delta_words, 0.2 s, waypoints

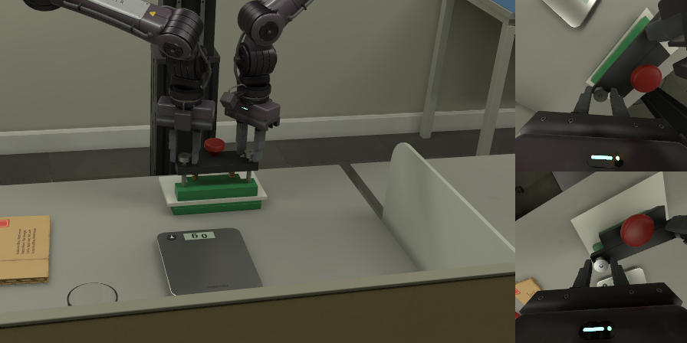R -98 789 1582, 0 100 0, 100 0 -8, 33. L 36 788 1618, 0 100 0, -76 0 65, 33. Base. Camera 917, 3 46 89, 100 -7 0

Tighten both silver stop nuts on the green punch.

R left 1 up 1 away 1 ccw 12 L right 0 ccw 12 open 5 B500500500
